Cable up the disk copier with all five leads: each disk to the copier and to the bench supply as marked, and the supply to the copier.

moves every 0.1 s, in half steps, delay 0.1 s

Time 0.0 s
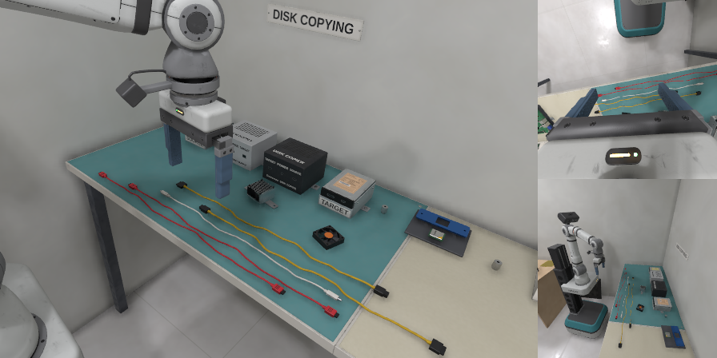C532 R478578372501600500428500570110e392509337

hold
B504500500
B515500500
B526500500
B533500500
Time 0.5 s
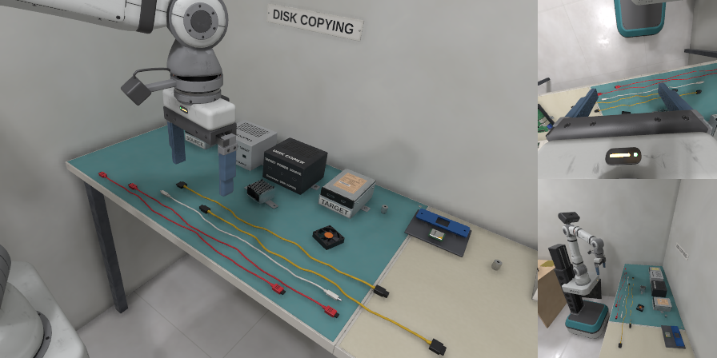C532 R480578374501600500428500570110e394509339

B531500500
B522500500
hold
hold
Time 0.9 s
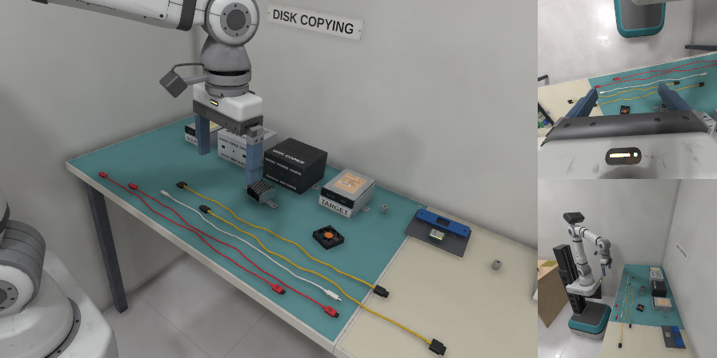C532 R488578382500600500428500570110e402509347

hold
hold
hold
hold
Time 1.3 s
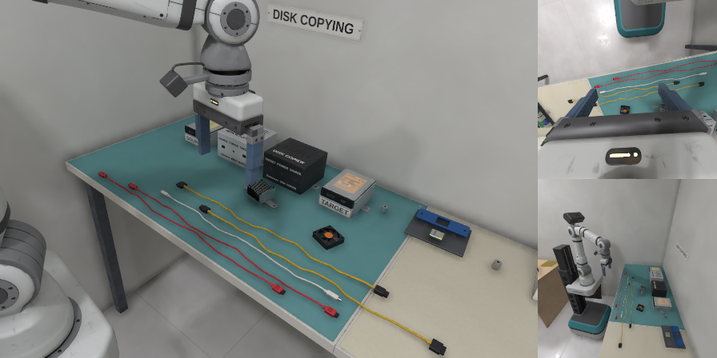C532 R488578382501600500428500570110e402509348

hold
hold
R497508508501496498460
R494516520501488498460
R488532540504476498460
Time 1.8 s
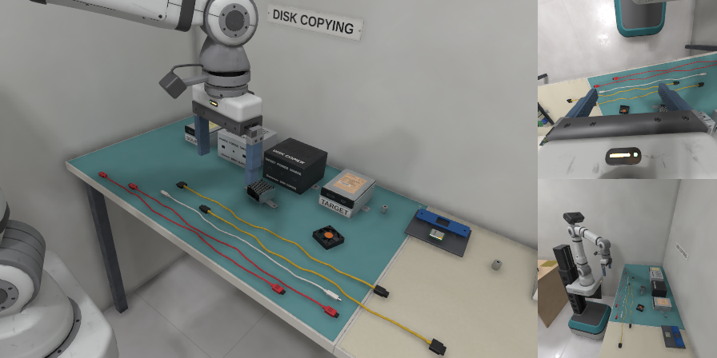C532 R488579383501600501427500568110e402509348

R483548558505466496500
R477566576508456496500
R473574588511450495460
R475580593512446496460
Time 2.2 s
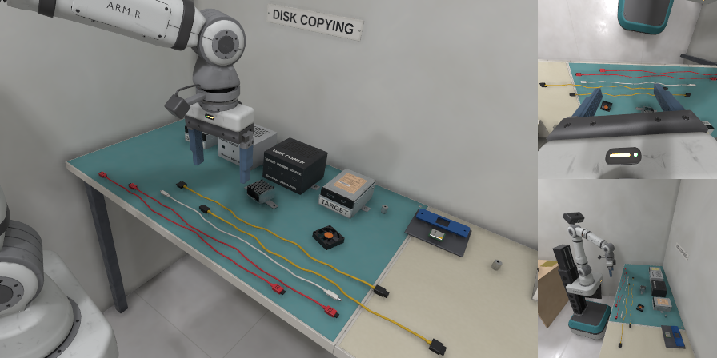C532 R484590396503600505412501547089e404509348

R473580595512446496460
R472580594513446499460
R471580596513444499460
R472582594513444499465
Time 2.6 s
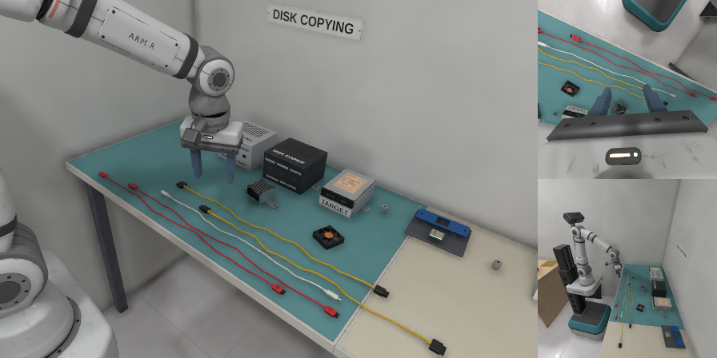C532 R478606415501599513401500511053e411509353

R472580597513444502500
R473580595512446503500
R473580595512446503500
R474580591514446504500
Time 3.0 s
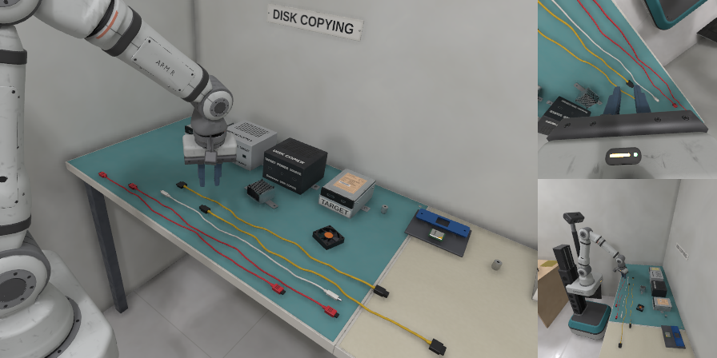C532 R473623435494598520404500472023e422512366

R477580583513444506500
R483578566512446508500
R488572547510448507500
R494562524508456505500
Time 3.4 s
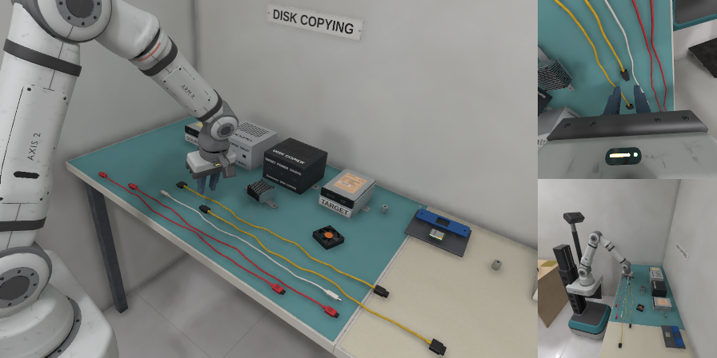C532 R468639450481596523422499438023e434519383

R498550511507466504500
R499534502505478503500
R500520500503488502500
hold
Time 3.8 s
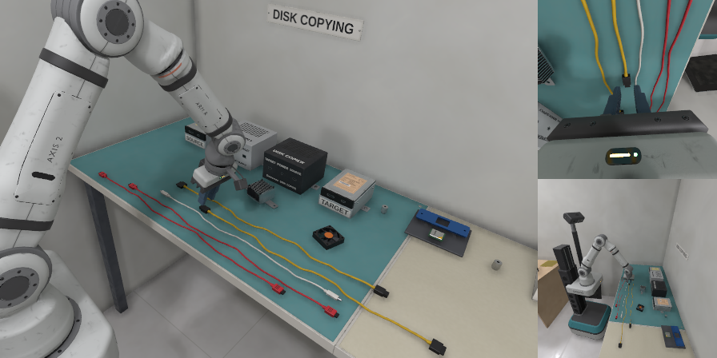C532 R468649452474594521437500422023e442525391

R500502500
R500500500500500500500
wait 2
R500502500
R501508503
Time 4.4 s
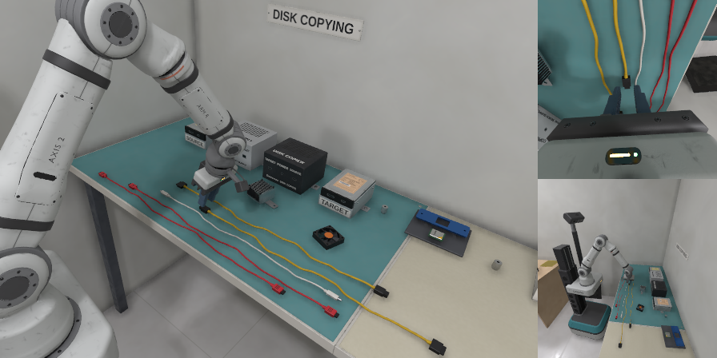C532 R468649452473594521438500421023e443526392

R501518503
R501524503500498500500
R500528500
R500526500
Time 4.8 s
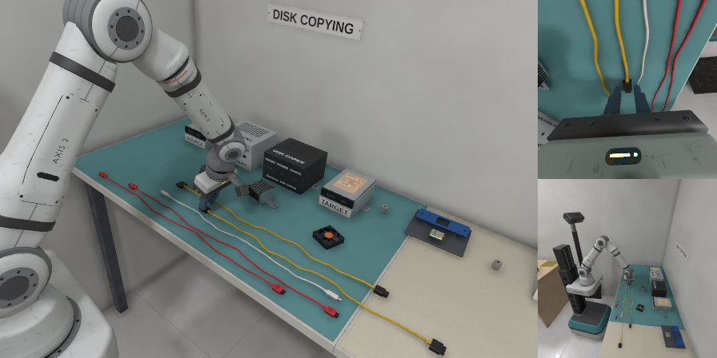C532 R468653453473594521439500421023e444528394

R498520499
R498512499500500500477
R500504500
hold
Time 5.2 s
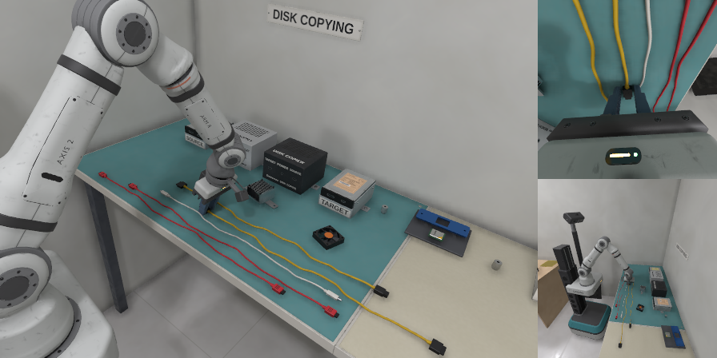C532 R468657453473594521439500421023e446530396

hold
hold
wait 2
R502490497
R506476494500502500500
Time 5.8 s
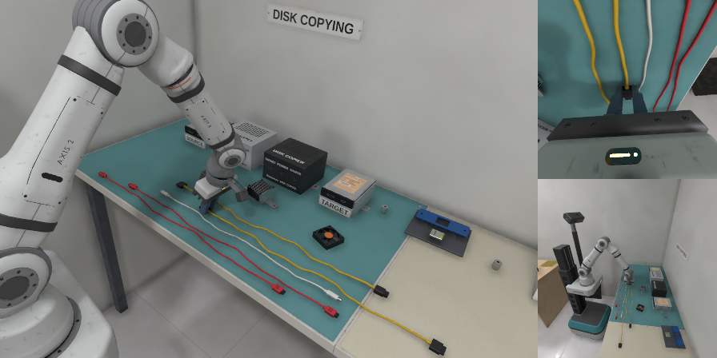C532 R468657453473594521439500421016e446530396

R512452493500506500500
R516434494500512500500
R520432506500522500500
R520444525500534500500
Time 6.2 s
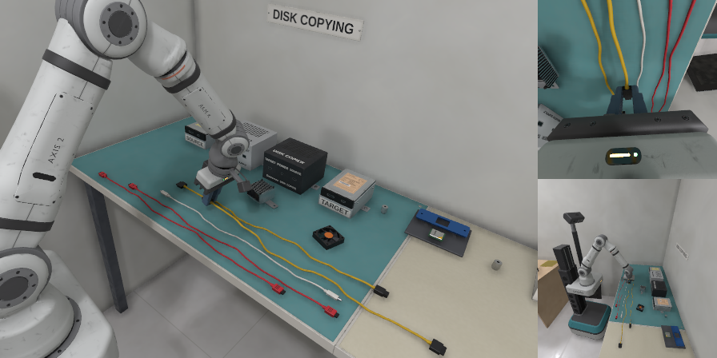C532 R470647451474594523434500425016e443526391

R518466550497546501500
R516484570498554499500
R516496582500558500500
R517498590503558499500
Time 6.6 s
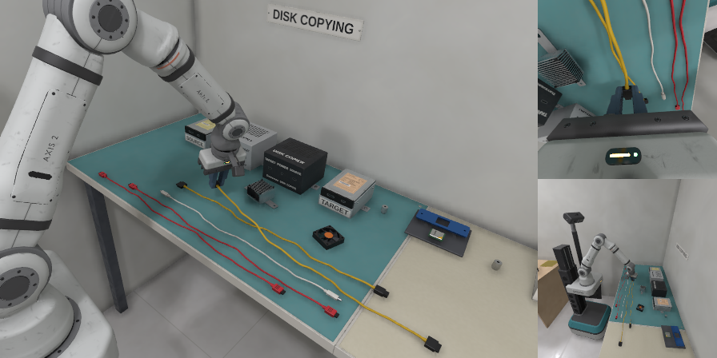C532 R474640463483594529413500450016e440524390

R517500590500558500500
R517500590500558500500
R517500590500560500500
R517498590501560498500
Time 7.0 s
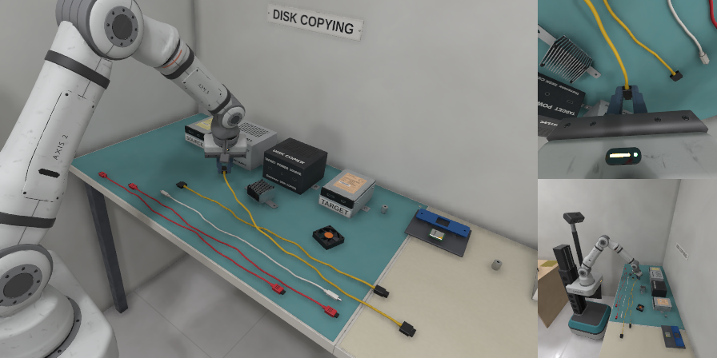C532 R478640481496594533401499489016e439529399

R515500586501560498500
R514502581503558499500
R510508564502558501500
R510514547500556500500
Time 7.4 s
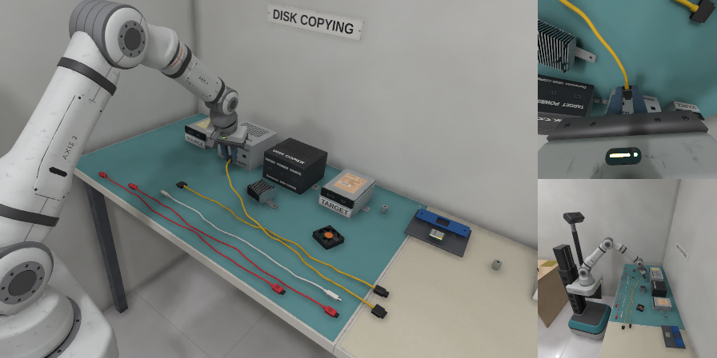C532 R481640498510594533405500530016e438535409

R509522530500548500500
R510526518501538498500
R508524513500526500500
R508514513500514500500
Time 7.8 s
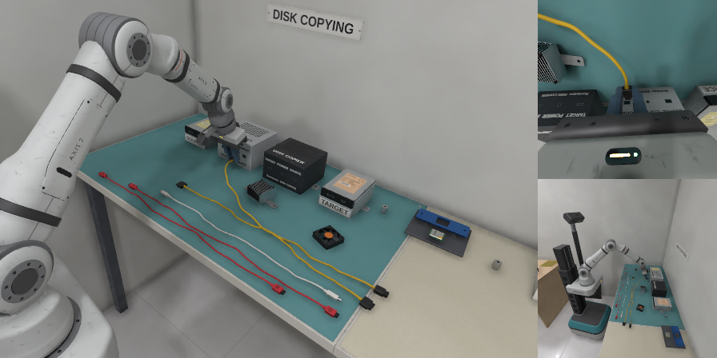C532 R483645504520594528419500558016e437541416

R506506509
R504500505
R502500501
hold
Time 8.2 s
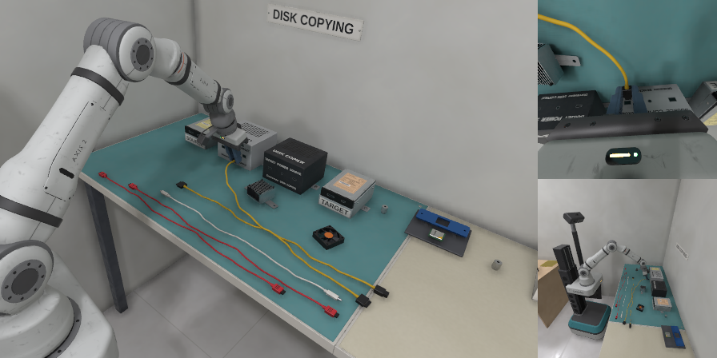C532 R484646506521594527421500561016e438544418

hold
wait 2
R502498501
R503498502503502499500
R508500505
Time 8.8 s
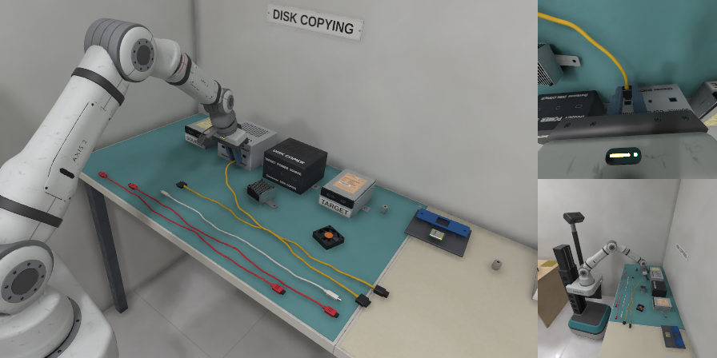C532 R484647506521594527421500561016e438544418

R512500508501502498500
R513500513
R512498515
R512498515
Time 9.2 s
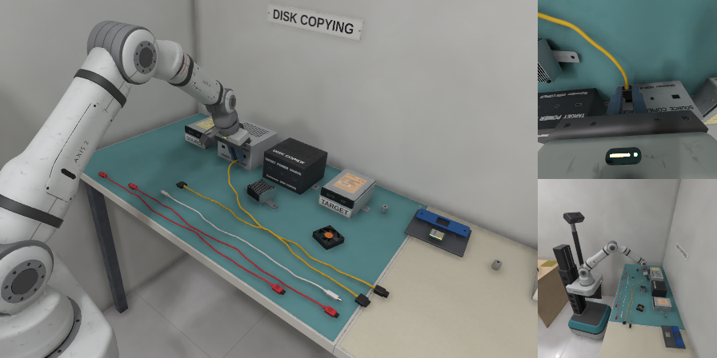C532 R486647508522594528422500562016e439545419

R513498516
R515500517
R514500519
R515500517
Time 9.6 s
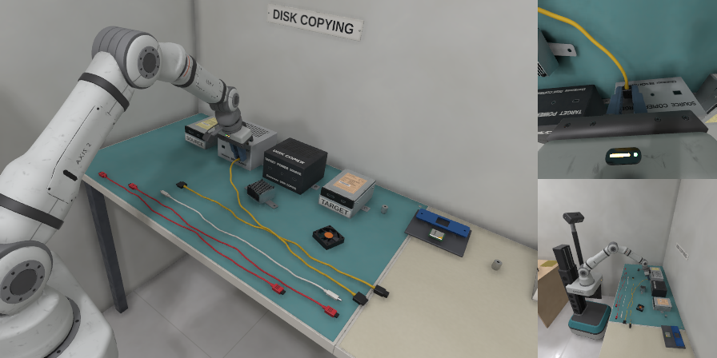C532 R488646510521594527422500562016e440548421

R512500515
hold
R510500511
R506500506
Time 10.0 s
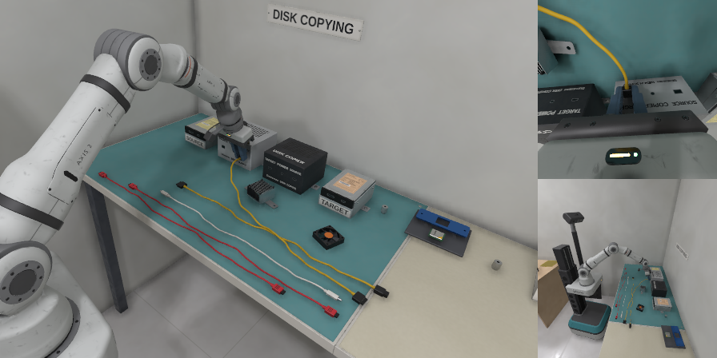C532 R488646510520594526421500562016e441549421

R502500501
R500500500
R499500497
hold
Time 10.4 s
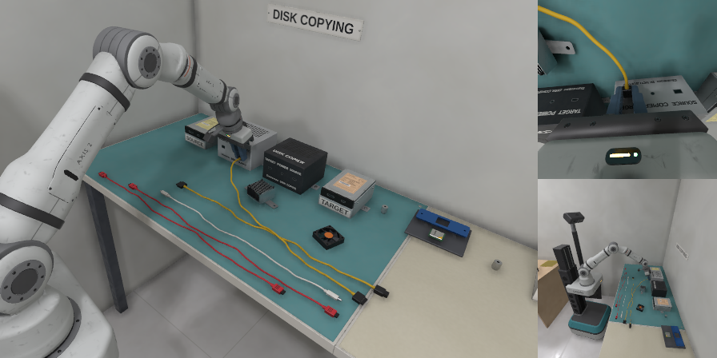C532 R488646510521594528422500562016e440548421

hold
R498500496500500500510
R498500496500500500507
hold
hold
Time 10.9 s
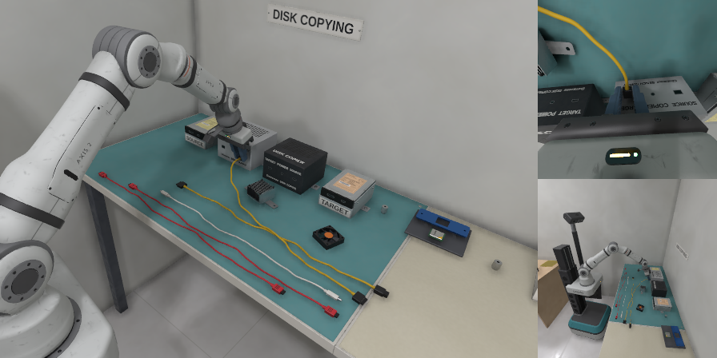C532 R488647510522593528421500562024e440547420

R500498500
R498492496
R492482490500502500500
R488468478500508500500
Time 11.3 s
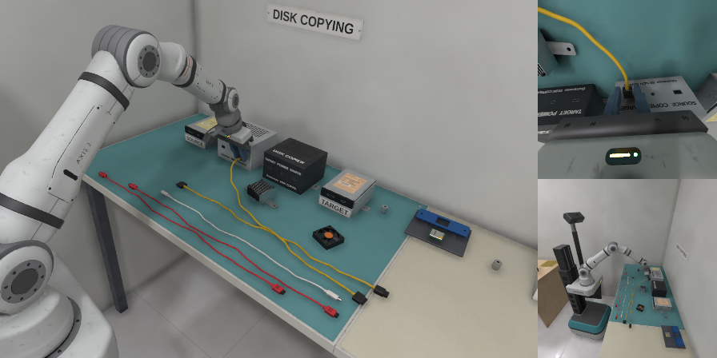C532 R488646510522593528421500562023e440547420

R491460463500514500500
R506464444500524500500
R527478427500534500507
R548490409500540500500
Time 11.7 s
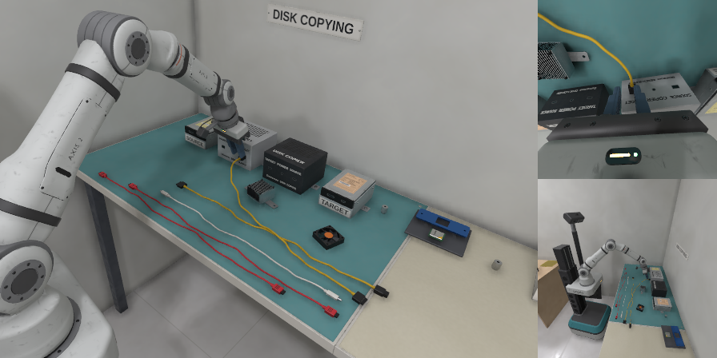C532 R487639503524593526428499569023e437540414

R562496395500544500500
R570498386498546499500
R574500384498546499500
R574500384500546500500
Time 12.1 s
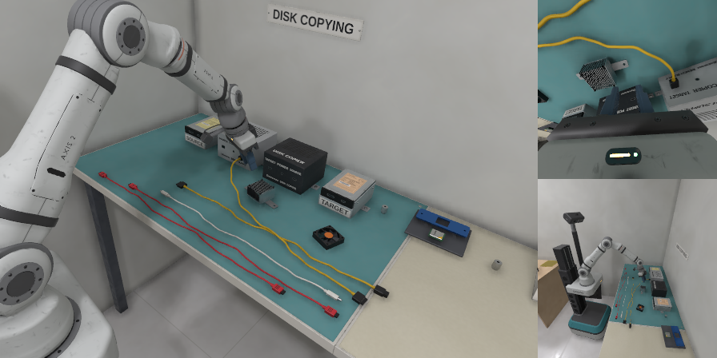C532 R498638482531593518452499588030e440533405

R572500382499546502500
R572498382497546501500
R571498384498546499500
R572498382498546499500
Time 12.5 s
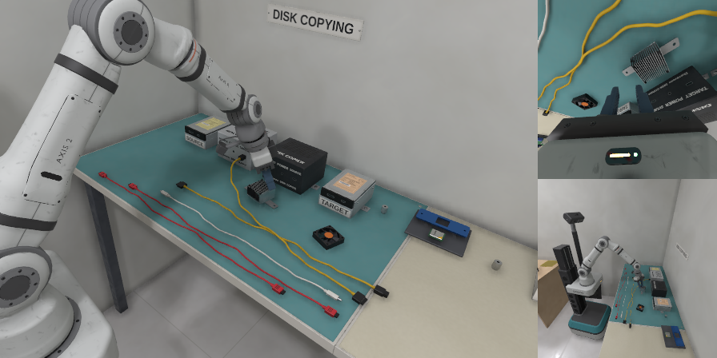C532 R513638458534594507483499598030e445529396

R572500382500546500500
R571500384500546500500
R571500384498546499500
R571498384498546499500
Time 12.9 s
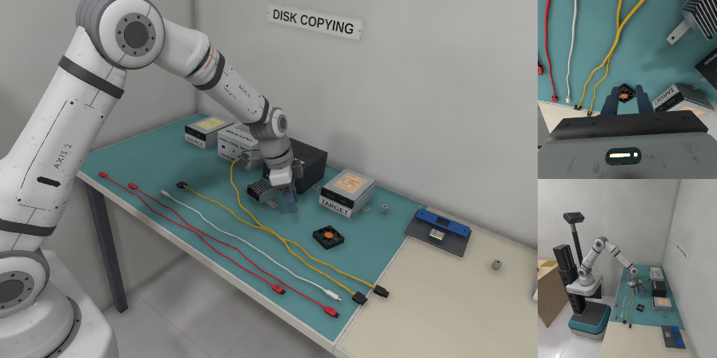C532 R528638434535594496515499599030e451528388

R574500384498546499500
R574500384498546499500
R571500384498546499500
R569502388500542500500
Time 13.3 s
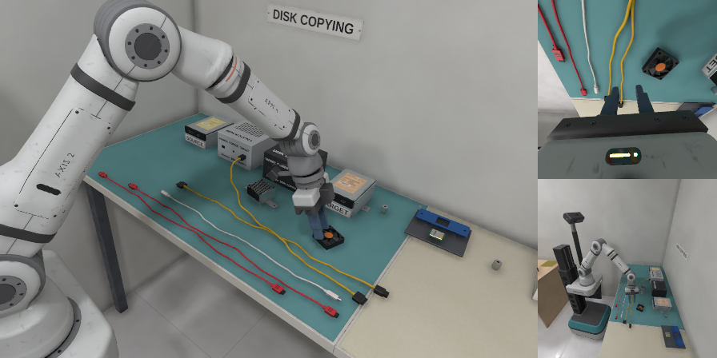C532 R543638410532594484546499589030e459530380

R565506394500534500500
R554518414500524500500
R539530437498514499500
R523540465498506499500
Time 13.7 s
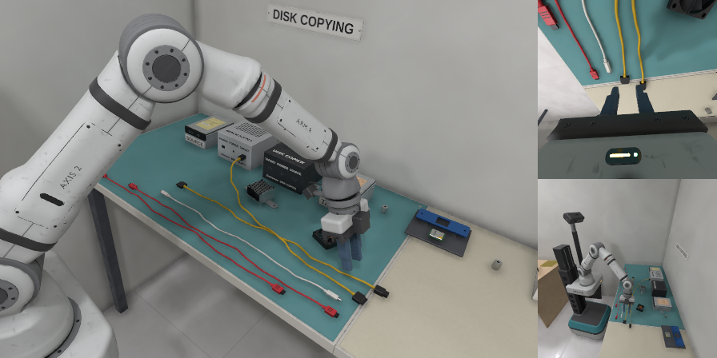C532 R556640388526594477567499574030e468534373

R511544483
R503536495
R498524499
R499510502500500500500
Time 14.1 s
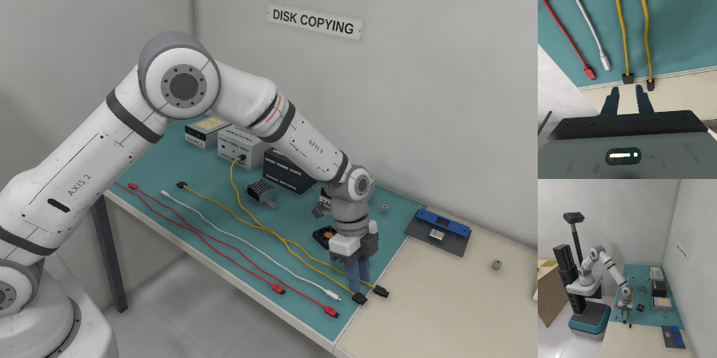C532 R559648383526594476569500572030e473539373

hold
R500500500
hold
hold
hold
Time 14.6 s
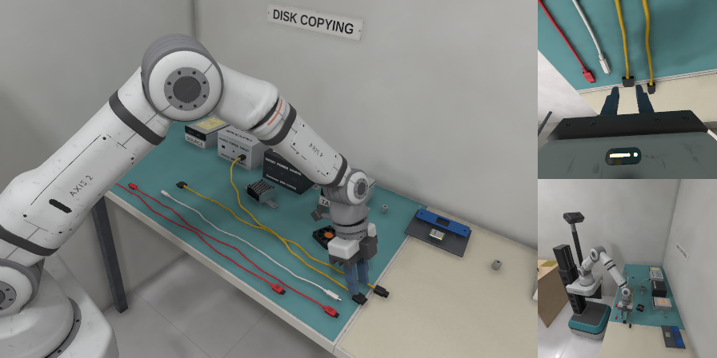C532 R559649384526594476569500572030e474539373

R500502500
R500508500
R502516501
R502522501
R502526501
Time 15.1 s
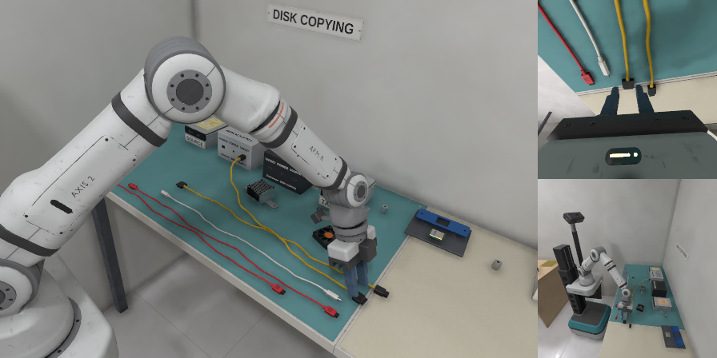C532 R559652384526594476569500572030e475540373

R500526500
R500520500
R500512500500502500470
hold
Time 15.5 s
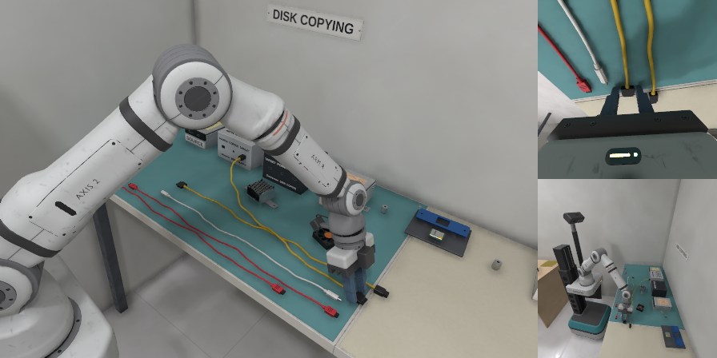C532 R560656384526594476569500572030e477543374

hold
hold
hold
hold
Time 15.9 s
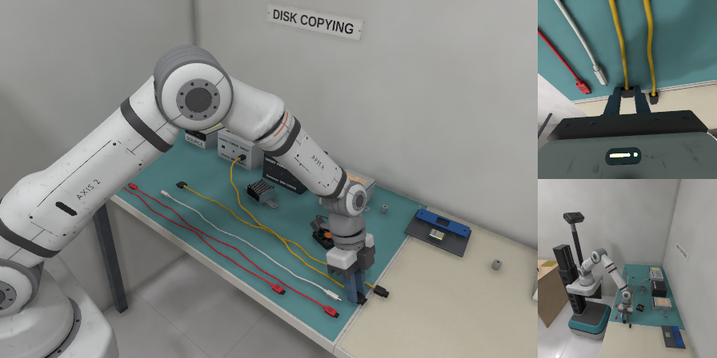C532 R560657384525594476570500572023e477543374

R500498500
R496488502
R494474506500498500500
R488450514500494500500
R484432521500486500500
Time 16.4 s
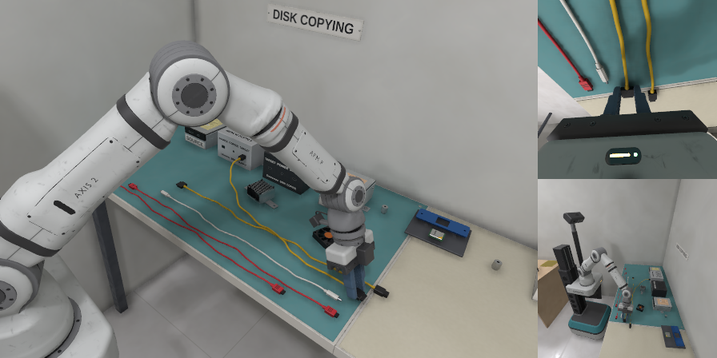C532 R559653385526594476569500572023e476542374

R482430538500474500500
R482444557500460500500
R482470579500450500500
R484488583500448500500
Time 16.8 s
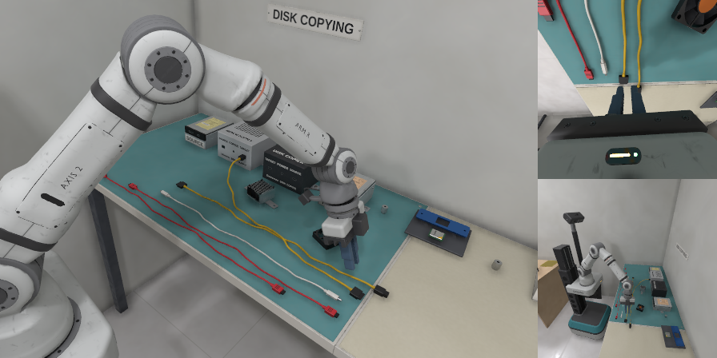C532 R555641394531593482552500586008e468534374

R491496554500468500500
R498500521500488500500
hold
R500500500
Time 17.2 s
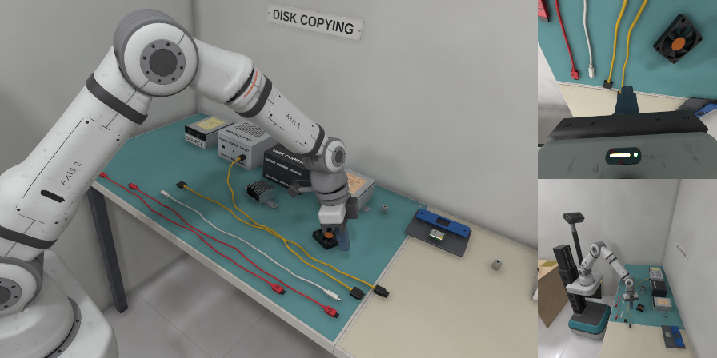C532 R554640403534593488534500594000e465533377

hold
R500500500500500500530
hold
hold
hold
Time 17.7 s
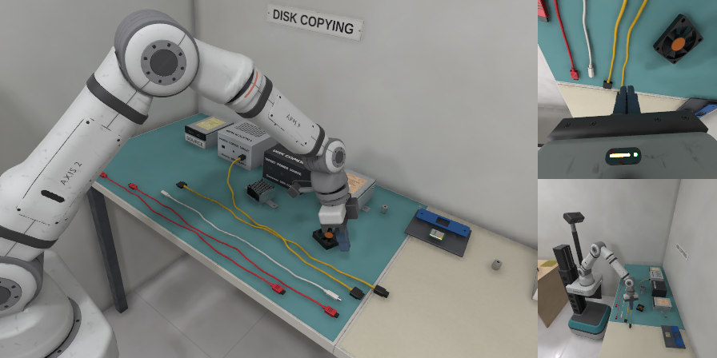C532 R554640403534593488534500594006e465533377

hold
hold
hold
hold
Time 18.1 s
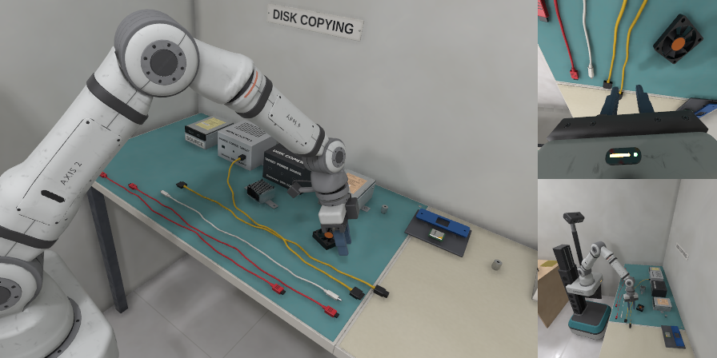C532 R554640403534593488534500594030e465533377

R502500494500502500500
R505498484500508500500
R510500466500516500500
R519502446500528500500
R521508435500536500500
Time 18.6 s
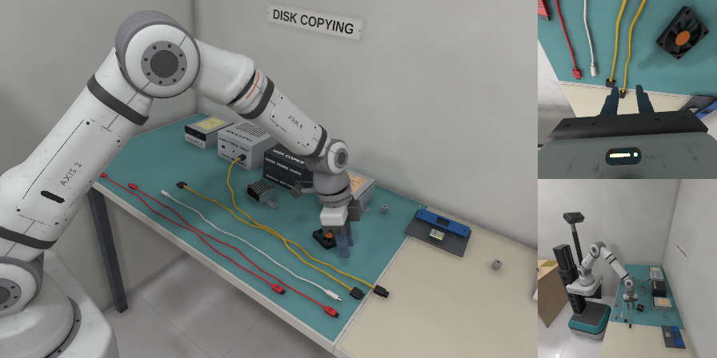C532 R555640400533593486539500592030e466533376

R521518439500540500500
R514530457500534500500
R508536477500524500500
R503534492500514500500
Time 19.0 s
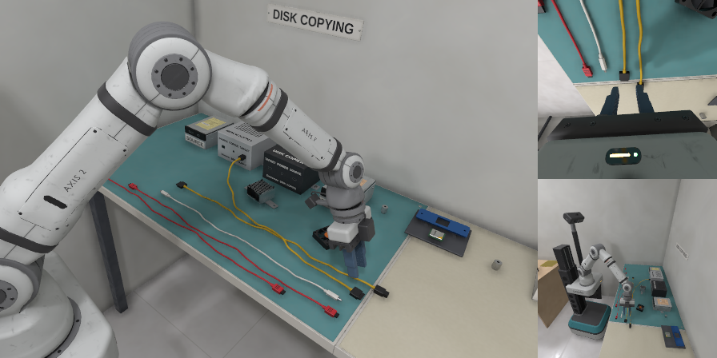C532 R559644388528594478561500579030e471537374

R501524498
R500514500
hold
hold
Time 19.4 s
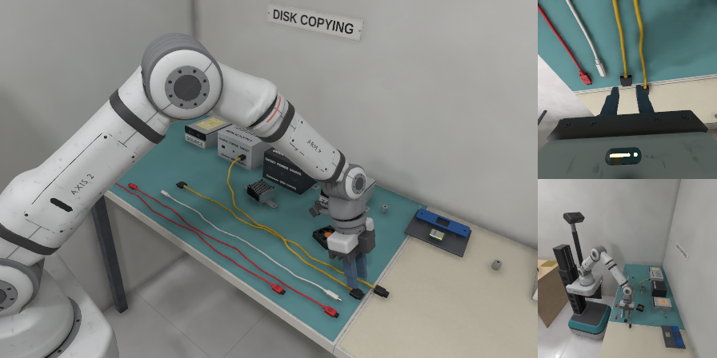C532 R559649387527594477566500575030e473540374

R500500500
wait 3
R498502499
R498508499501502498500
R498516499
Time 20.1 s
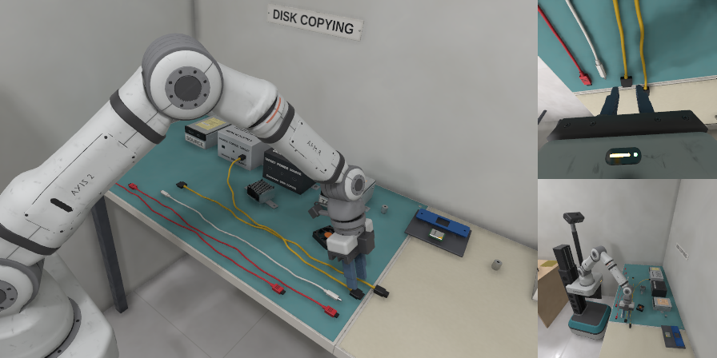C532 R559650387527594477566500575030e473540374

R498524499
R498526499
R500526500
R500520500
